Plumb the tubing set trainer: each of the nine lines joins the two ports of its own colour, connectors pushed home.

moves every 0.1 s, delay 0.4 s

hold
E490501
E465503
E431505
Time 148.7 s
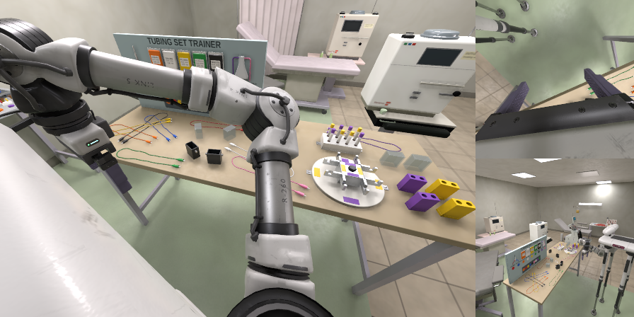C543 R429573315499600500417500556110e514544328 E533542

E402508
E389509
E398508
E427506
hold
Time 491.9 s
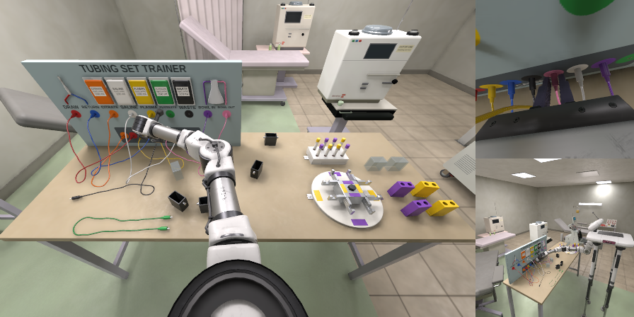C545 R409641428500574567600500500024e484588338 E500545

R500474464
R501475451
R501479442
R504482440499501499500e523485501
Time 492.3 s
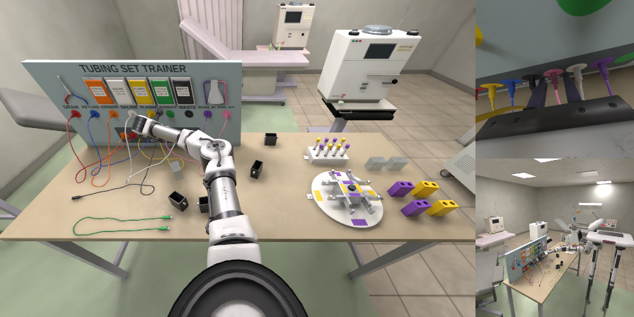C545 R409638426500574567600500500033e487586339 E500545

R513484441498503500500
R524484445496507501500
R538485451493514502500
R547485457491521503500
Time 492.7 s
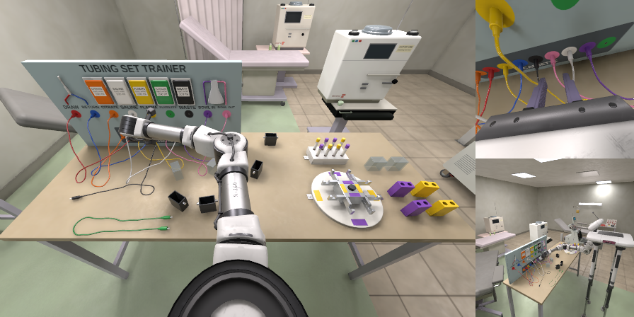C545 R409629410500574567600501500033e495582339 E500545

R555485464491525503500e530475495
R559485470492526502500e531453491
R562485475493527501500e533438485
R561486476493526501500e532452483
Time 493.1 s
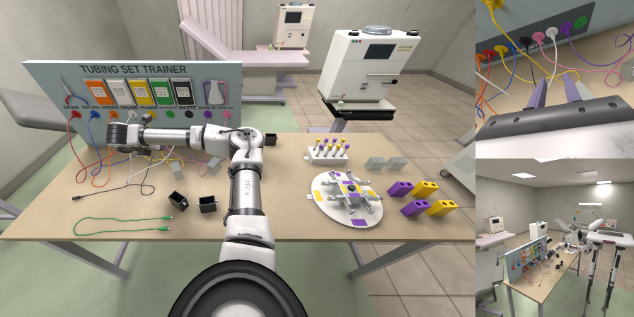C545 R418623388504577564600502491033e505579339 E500545

R556488479495523500500
R548489482496519499500e527481486
R537491487497512499500e521477485
R526493491499507499500e516480487
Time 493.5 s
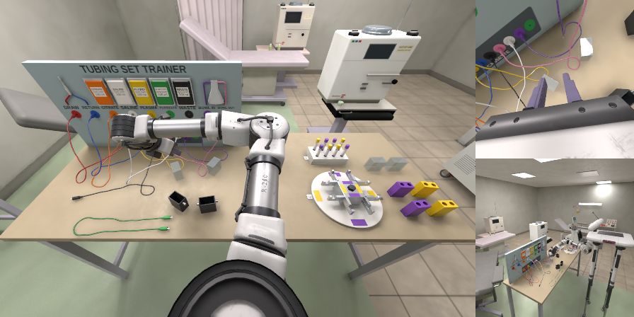C545 R443616374523584550588503453033e521559334 E500545

R514497495
hold
hold
hold
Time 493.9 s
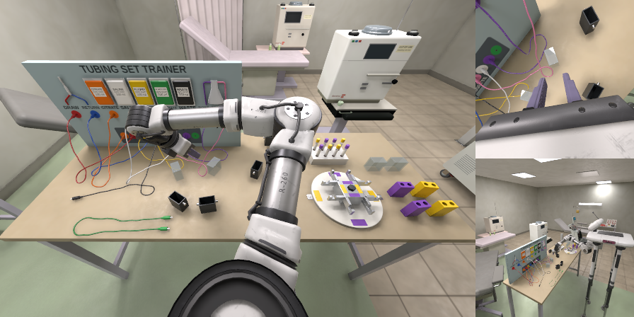C545 R460612368533586540577501436033e529553329 E500545

hold
B500501500
B499504500
B498508500
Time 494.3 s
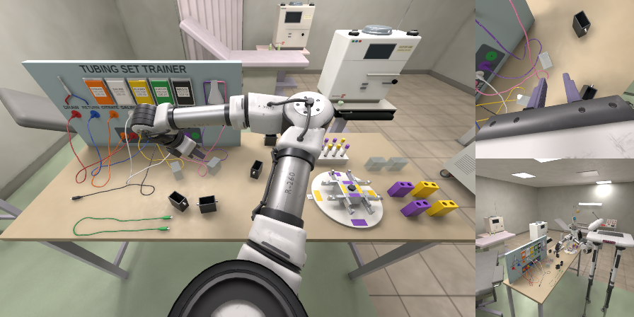C545 R463611366534585539575500434033e532550327 E500545

B497513500
B496518500
B495523500
B494527499
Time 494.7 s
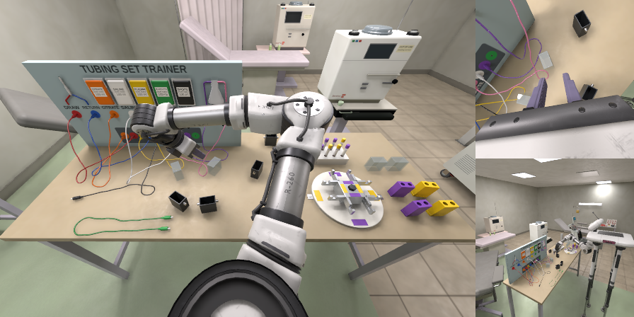C545 R463611366534586539575500434033e532550328 E500545

B494531499
B493535499
B492538500
B491540500
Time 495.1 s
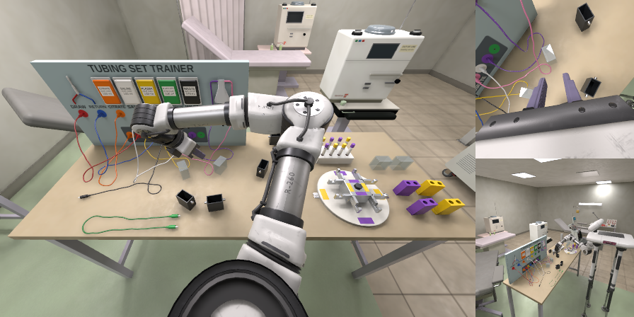C545 R463611366534585539575500434033e532551327 E500545

B491542500
B491544499
B491546499
B490547499
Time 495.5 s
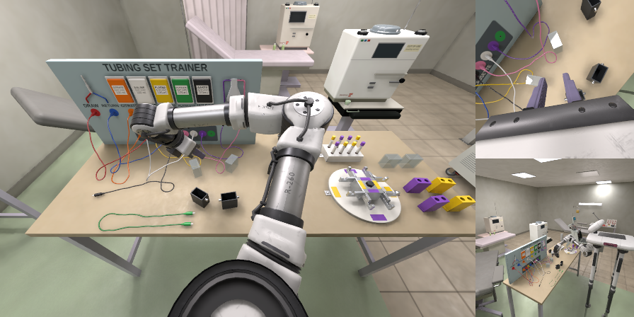C545 R463611366534585539575500434033e532551328 E500545

B490547499
B490547499
B490547500
B490546500
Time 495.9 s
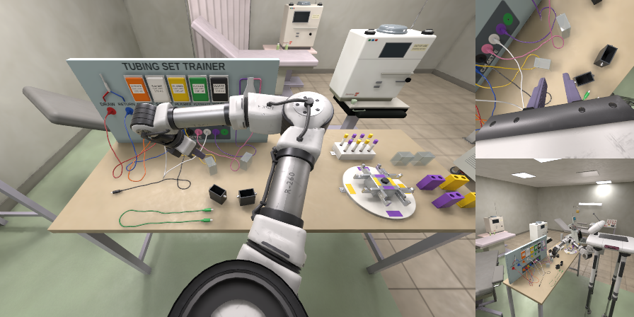C545 R463611366534585539575500434033e532551327 E500545

B491544500
B492541499
B492539499
B492536499
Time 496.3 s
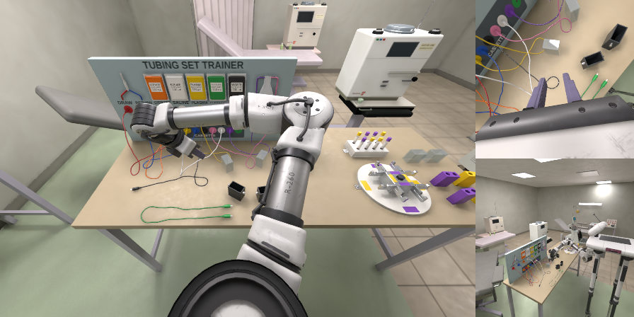C545 R463611366534585539575500434033e532551327 E500545

B493533500
B494529500
B495526500
B495521499
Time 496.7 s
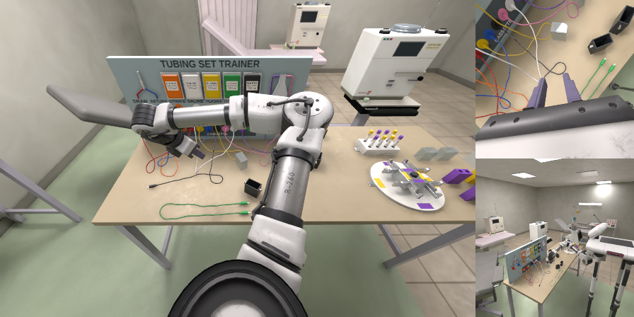C545 R463611366534585539575500434033e532550327 E500545

B496517500
B497512500
B499507500
hold
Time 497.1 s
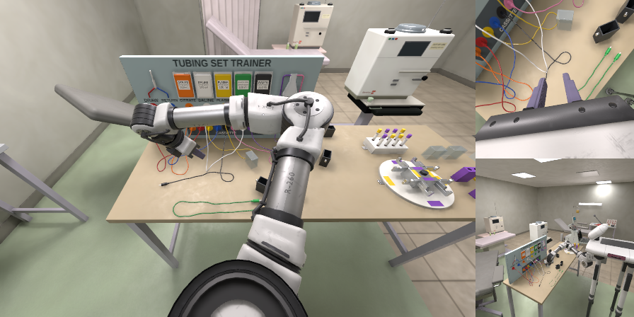C545 R463611366534585539575500434033e532550327 E500545

hold
hold
hold
hold
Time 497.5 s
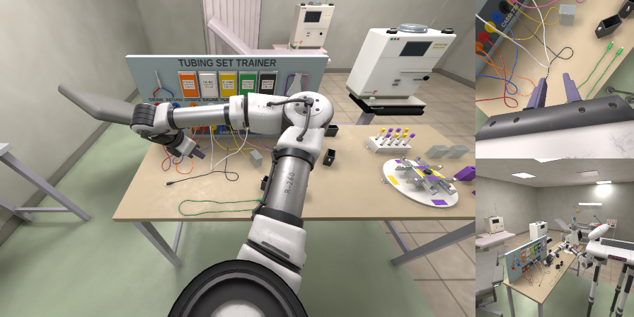C545 R463611366534585539575500434033e532551328 E500545

R512505496500503500500
R526510490500506499500
R540516485499513498500
R548519481499519497500
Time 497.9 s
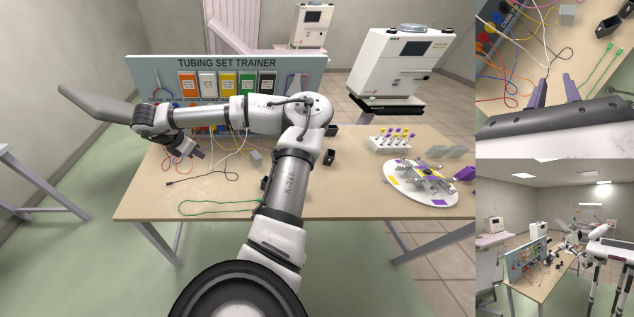C545 R463611366534585539575500434033e532550328 E500545

R553521479500523496500
R555521478501524496500
R555523478502524495500
R554525479503523494500e517495485
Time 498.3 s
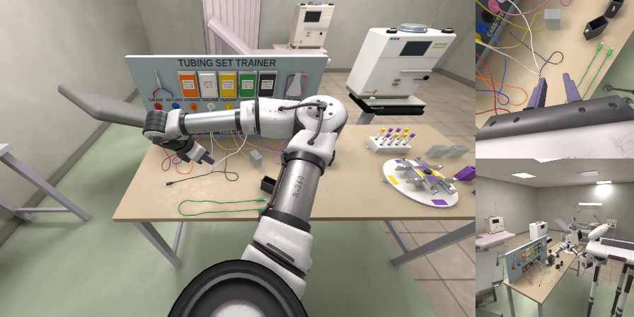C545 R474615362540585534567499425033e537551325 E500545

R551529480503523492500e511493489
R546531482504522492500e510502493
R534534486503516494500
R522535491502510496500
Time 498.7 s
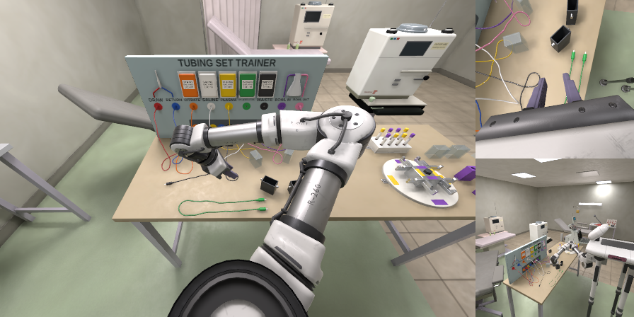C545 R499626352556581519535497406033e550553318 E500545

R510530496501505498500
R503522499
R500512500
hold
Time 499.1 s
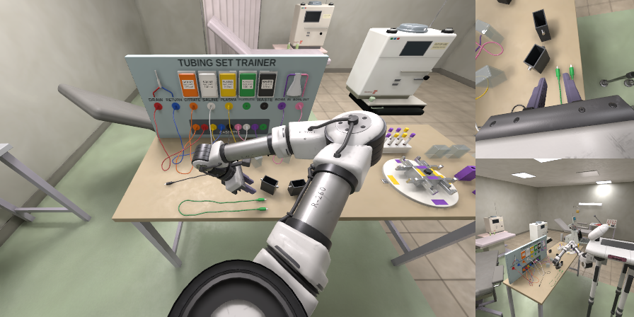C545 R514639346566575508512500401033e553556316 E500545

hold
hold
hold
R507507502
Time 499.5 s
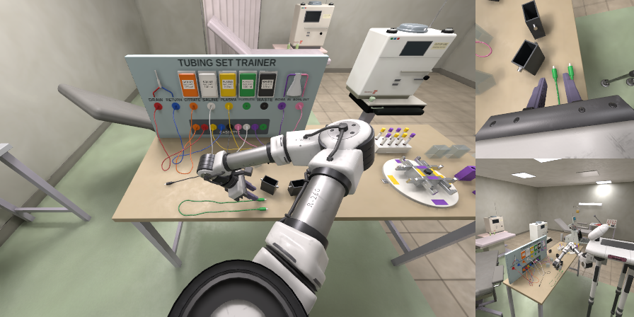C545 R515645346566575507510500401033e553560318 E500545

R514515503500501499500
R518523504500502499500
R516526504500502500500
R510524502
R504518501501501500500
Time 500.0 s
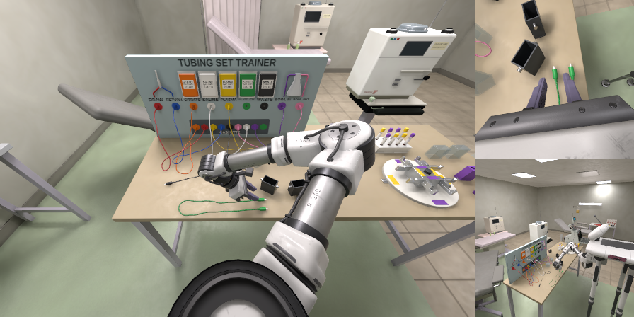C545 R516647346566575507510500401033e553560318 E500545

R500509500
R500503500500500500500
hold
hold
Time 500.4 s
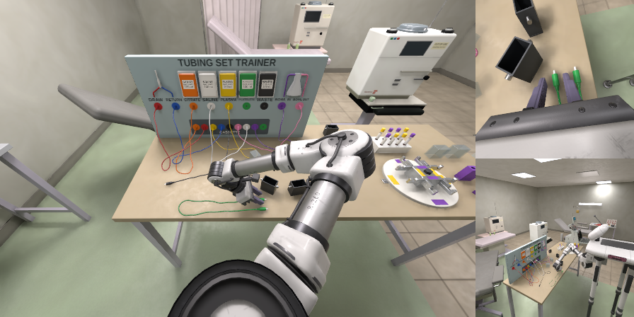C545 R522657347567574505508500400033e555565317 E500545

hold
R500502500500500501468
R500501500
hold
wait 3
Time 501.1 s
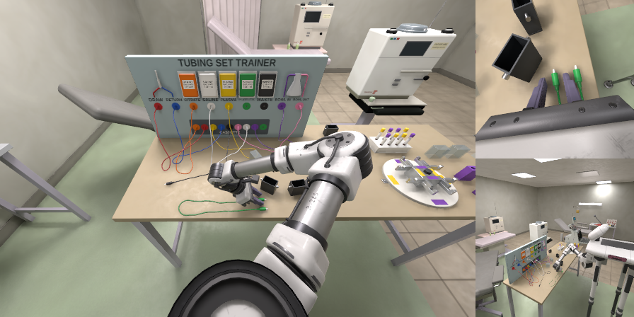C545 R522658348567574505508500400033e555567318 E500545

hold
hold
hold
hold
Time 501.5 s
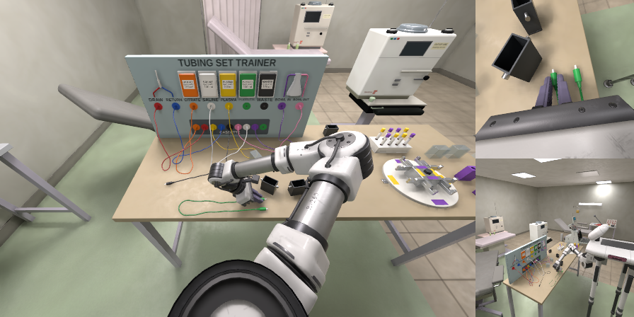C545 R522658348567574505508500400011e555566318 E500545

R501486500
R500470500500499500500
R497452502499496502500
R493444504498491504500
R487440510496484506500
R482442516495479507500
R478446525496476507500e505475482
